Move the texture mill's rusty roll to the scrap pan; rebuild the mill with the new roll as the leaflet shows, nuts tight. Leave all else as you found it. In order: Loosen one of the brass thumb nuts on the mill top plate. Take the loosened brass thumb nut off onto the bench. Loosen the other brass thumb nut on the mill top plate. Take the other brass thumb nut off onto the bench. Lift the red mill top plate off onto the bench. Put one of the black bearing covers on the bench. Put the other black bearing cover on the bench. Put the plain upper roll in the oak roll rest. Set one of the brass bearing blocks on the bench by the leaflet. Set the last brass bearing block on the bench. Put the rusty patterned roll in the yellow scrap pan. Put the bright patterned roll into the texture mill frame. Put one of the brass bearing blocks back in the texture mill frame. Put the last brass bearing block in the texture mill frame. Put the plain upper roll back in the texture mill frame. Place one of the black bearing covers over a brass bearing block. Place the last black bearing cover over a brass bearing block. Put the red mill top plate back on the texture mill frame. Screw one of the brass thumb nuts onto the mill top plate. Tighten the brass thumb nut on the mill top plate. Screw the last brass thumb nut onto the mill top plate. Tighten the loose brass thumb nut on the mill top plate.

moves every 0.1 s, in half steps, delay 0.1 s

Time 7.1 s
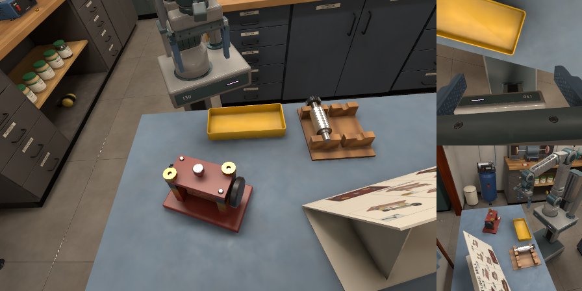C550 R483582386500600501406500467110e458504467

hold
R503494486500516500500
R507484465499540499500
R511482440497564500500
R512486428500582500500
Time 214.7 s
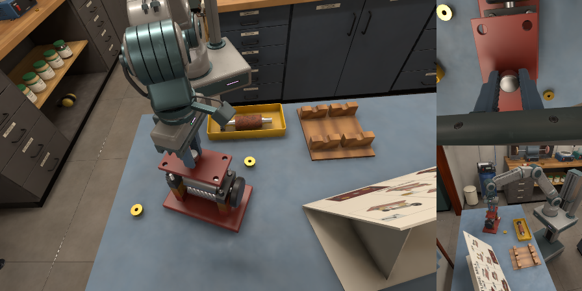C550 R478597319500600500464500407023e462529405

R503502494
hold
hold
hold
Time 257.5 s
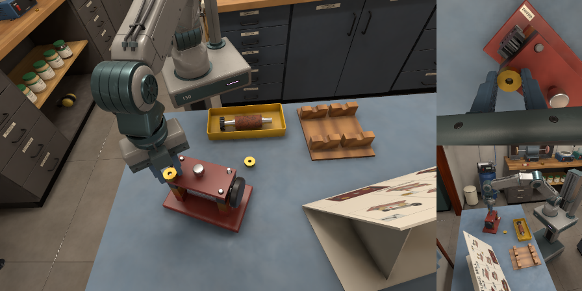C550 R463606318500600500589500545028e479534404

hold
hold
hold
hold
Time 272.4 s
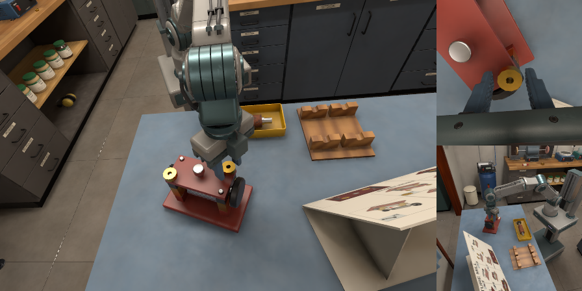C550 R494605319500600500558500581039e489535406

R500500500501380501500
R500500500501382501500
R500500500501382501500
R500500500501382501500
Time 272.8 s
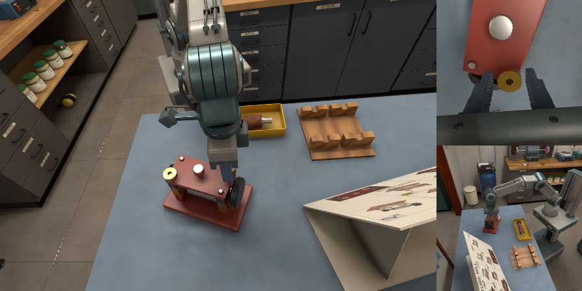C550 R494605319500600500479500598039e484534405

R500500500500382500500
R501500501501384501500
R500500500501384501500
R500500500501382501500
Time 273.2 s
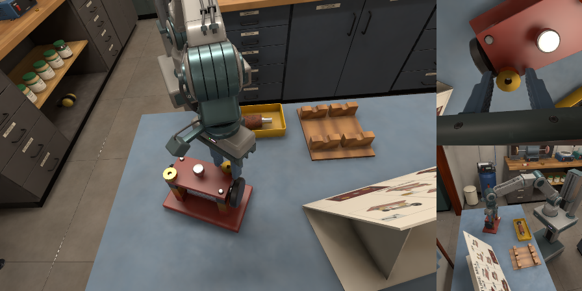C550 R494604319500600500414500551039e479532405

R500500500501382501500
R500500500501382501500
R501500499501382501500
R500500500501382501500
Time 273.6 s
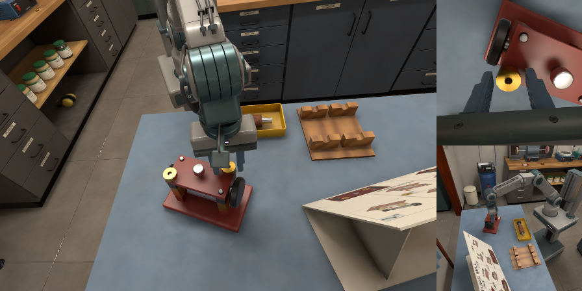C550 R494604319500600500404500471039e475532404

R501500501501382501500
R501502501501384501500
R500500500501384501500
R500500500501382501500
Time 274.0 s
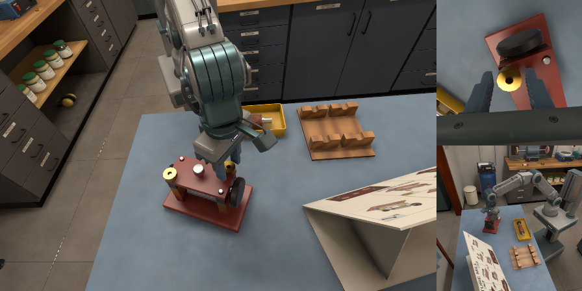C550 R494604319500600500456500410039e470532402

R500500500501382501500
R500500500501382501500
R500500500501382501500
R500500500500382500500
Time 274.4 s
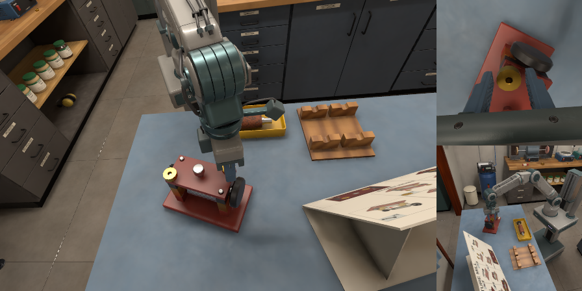C550 R494604319499600500536500407039e466533401

R500500500500384500500
R499500501501384501500
R501500501501390501500
R500500500500428500500
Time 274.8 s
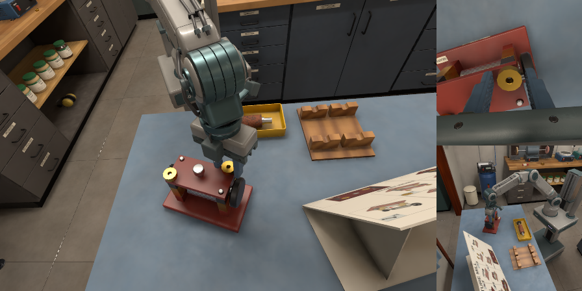C550 R494604319500600500592500462039e461534400

R500500500500470500500
hold
hold
hold
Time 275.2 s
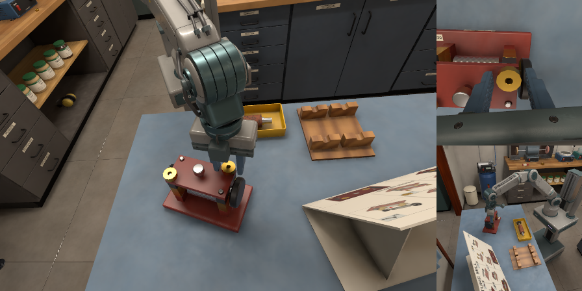C550 R494604319500600500597500474039e460534399

R499500499500546500484
R499500499499592499500
R500500500499616499500
R500500500499618499500
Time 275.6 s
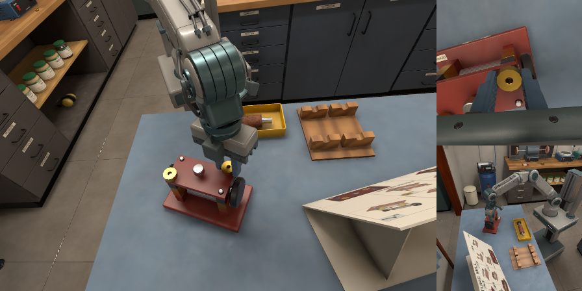C550 R494604319500600500572500431029e463534400

R500500500499618499500
R500500500499618499490
R500500500499618499500
R499500499499618499500
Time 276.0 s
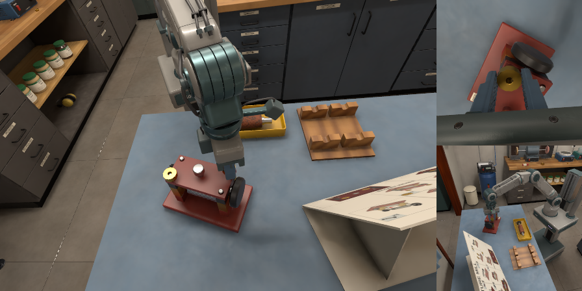C550 R494605319500600500498500400028e468533402

R499500499499618499500
R499500499497618500500
R499500499497618500500
R499498499497618500500
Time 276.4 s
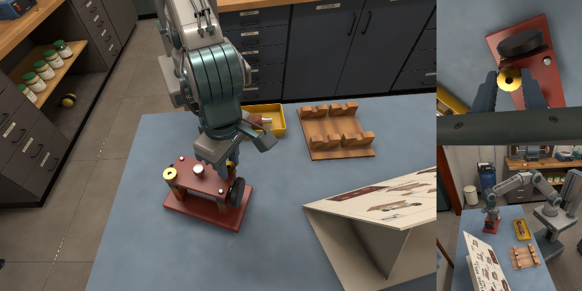C550 R494605319500600500425500434028e472532403

R499498499497618500500
R499498499499618499500
R499498499499618499500
R499498499499618499500
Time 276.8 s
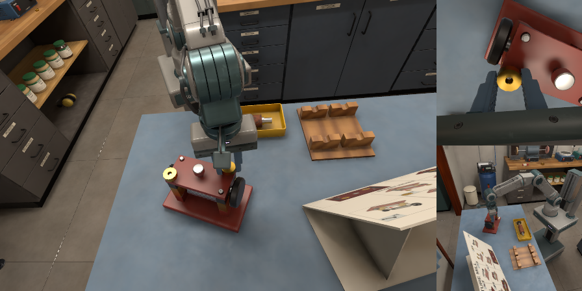C550 R494605319500600500400500510028e477532404

R497498497499618499500
R496498499497618500500
R496498499497618500500
R496498499497618500500
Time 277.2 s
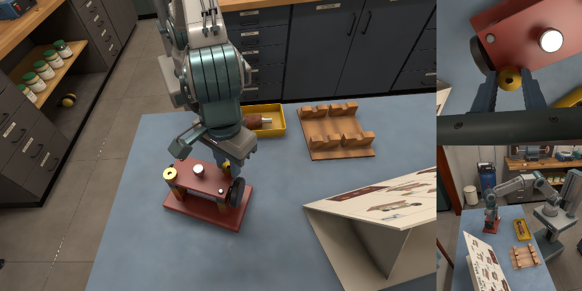C550 R495605319500600501440499580028e482533405

R496498499499618499500
R496498499496618499500
R496498499497618500500
R496498499497618500500
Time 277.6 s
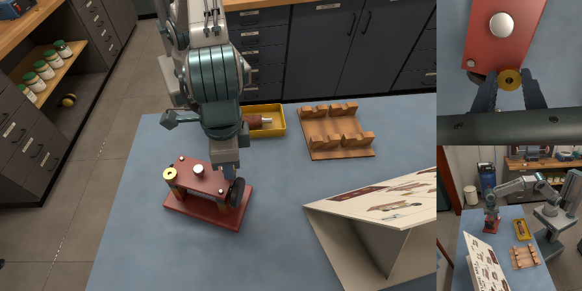C550 R495605319501600501518499598028e486534406

R496498499497618500500
R496498499497610500500
R496498499499572501500
hold
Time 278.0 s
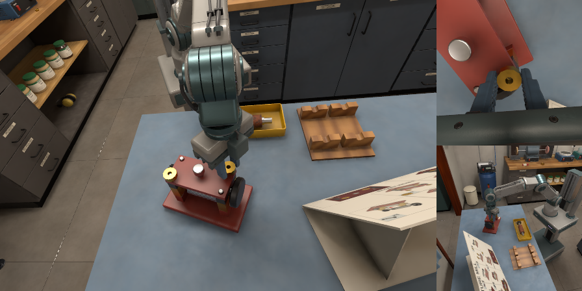C550 R495605319500600500578499563028e491536406

hold
R494498500499500501500
hold
hold
R500500500500500500500
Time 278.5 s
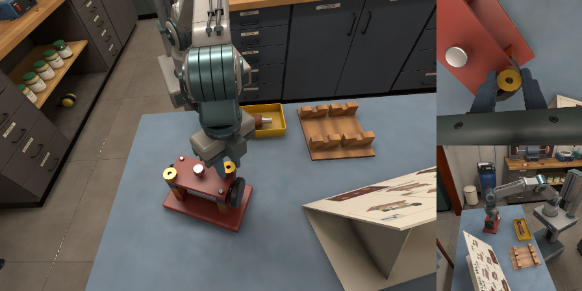C550 R495605319501600500580499561028e491535406

hold
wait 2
R497498500500452503510
R494498500500406503500
R497498500501382501500
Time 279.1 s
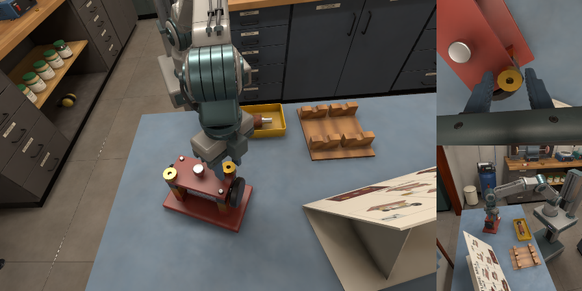C550 R494605319500600500557500582038e489535406

R497500500501382501500
R501500499501382501500
R500500500501382501500
R500500500501382501500
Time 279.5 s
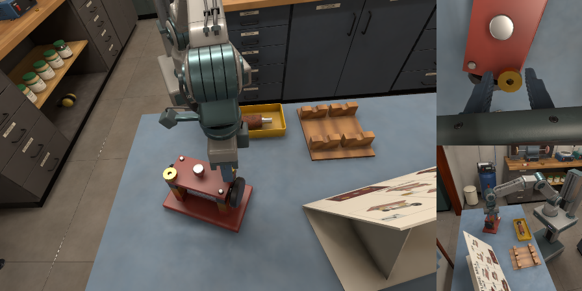C550 R494605319500600500479500598038e484533405

R500500500501384501500
R501500501501384501500
R500500500501382501500
R500500500501382501500
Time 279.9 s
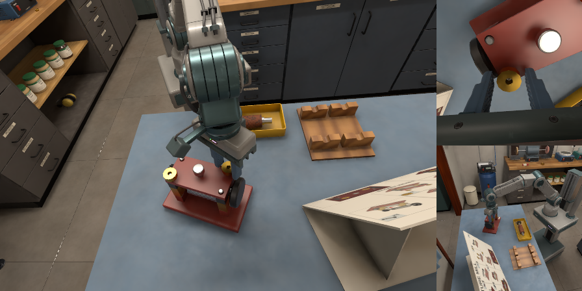C550 R494605319499600500414500551038e479532405

R500500500503382500500
R500500500503382500500
R500500500500382500500
R500500500500384500500
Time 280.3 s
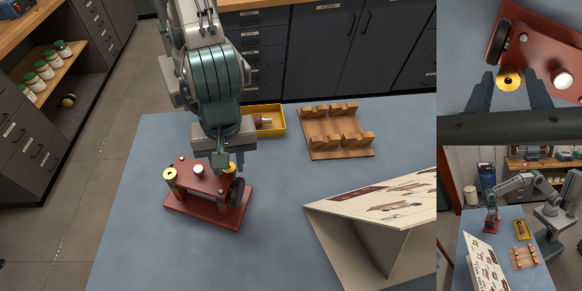C550 R494605319500600500404500471038e474532403

R501500501501384501500
R500500500501382501500
R500502500501382501500
R499500501500382500500
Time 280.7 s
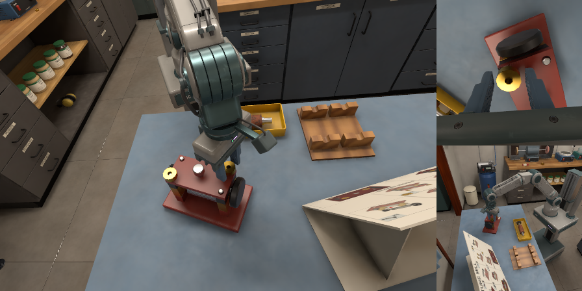C550 R494605319500600500456500410038e470533402

R500500500500382500500
R500500500501382501500
R500500500500382503500
R501502501501382501500
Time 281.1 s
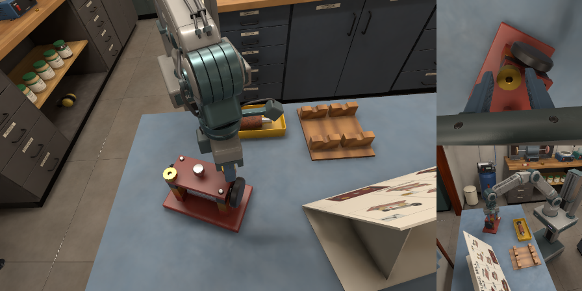C550 R494605319500600500536500407038e465533401

R501500501500382500500
R501500499500384500500
R500500500500390500500
R500500500501428501500
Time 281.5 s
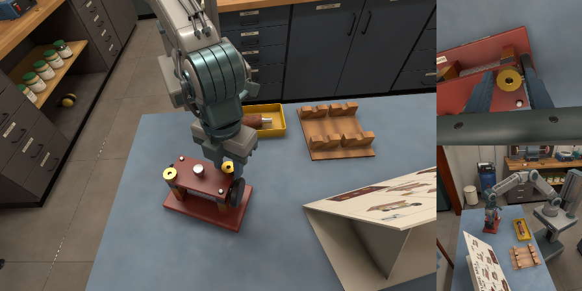C550 R494605319500600500592500462038e461534400

hold
R501500499500496500500
hold
hold
R499500501500546500484
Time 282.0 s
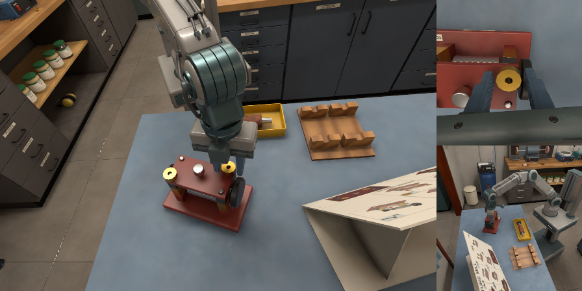C550 R494605319500600500597500474038e460535399

R499500501499592499500
R500498500499616499500
R500498500499618499500
R500498500499618499500
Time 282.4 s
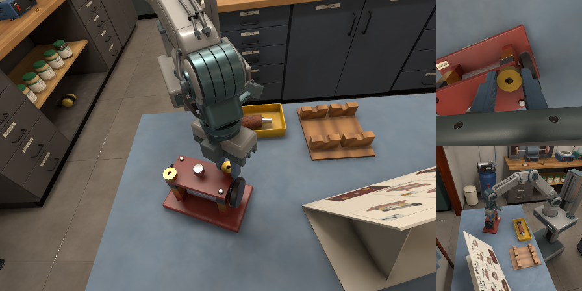C550 R494605319500600500565500424029e464534401

R500498500499618499490
R500498500499618499500
R500498500499618499500
R500498500499618499500
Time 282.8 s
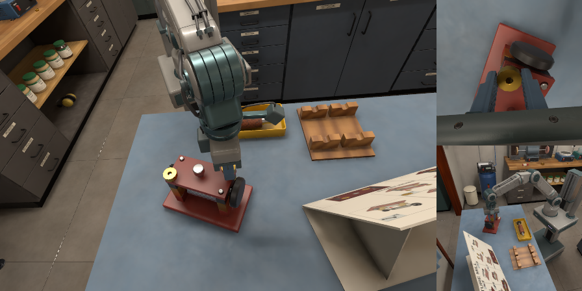C550 R494605319500600501488501401029e469533402

R499498499499618499500
R499498499497618500500
R499498499497618500500
R499498499497618500500
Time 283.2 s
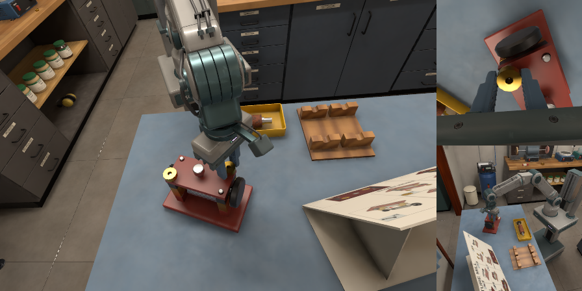C550 R494605319500600501419501442029e473532403

R499498499497618500500
R499498499497618500500
R499496499497618500500
R499496499497618500500
